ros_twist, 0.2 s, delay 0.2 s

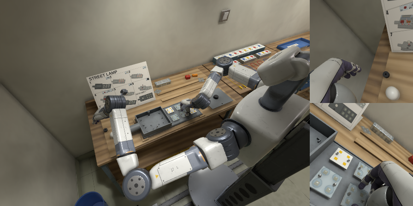R 421 47 54, 2 5 -100, 98 -21 1, 18, tips 15 23 124, 16 69 125, 7 44 67, -10 41 58, -21 41 53. L 543 513 200, 0 0 -100, -83 -55 0, 96, tips 15 12 123, 21 -106 124, 4 -106 125, -13 -107 122, -28 -104 102. Base. Camera -17 581 854, 57 -39 -72, -59 -80 -4

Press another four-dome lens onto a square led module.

right_twist: {linear: {x: 0.041, y: -0.153, z: 0.073}, angular: {x: 0.06, y: 0.02, z: -0.04}}
right_gripper: {position: 0.032}
right_thumb: {thumb_x: 0.002, thumb_y: 0.007, thumb_z: 0.000}
right_index: {index_x: 0.001, index_y: -0.011, index_z: 0.001}
right_middle: {middle_x: 0.000, middle_y: 0.000, middle_z: 0.000}
right_ring: {ring_x: 0.000, ring_y: 0.000, ring_z: 0.000}
right_little: {little_x: 0.002, little_y: 0.001, little_z: 0.006}
left_twist: {linear: {x: 0.000, y: 0.000, z: 0.000}, angular: {x: 0.00, y: 0.00, z: 0.00}}
left_gripper: {position: 0.096}
left_thumb: {thumb_x: 0.000, thumb_y: 0.000, thumb_z: 0.000}
left_index: {index_x: 0.000, index_y: 0.000, index_z: 0.000}
left_middle: {middle_x: 0.000, middle_y: 0.000, middle_z: 0.000}
left_ring: {ring_x: 0.000, ring_y: 0.000, ring_z: 0.000}
left_little: {little_x: 0.000, little_y: 0.000, little_z: 0.000}
cmd_vel: {linear: {x: 0.000, y: 0.000}, angular: {z: 0.00}}
